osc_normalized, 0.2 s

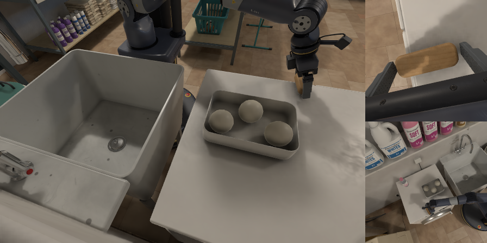R 266 718 323, -3 38 -93, 99 11 1, 110. Camera 829 489 732, -57 -22 -79, -31 95 -4

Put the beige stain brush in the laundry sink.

[0.001, 0.003, -0.009, -0.005, 0.001, 0.001, -1.00]
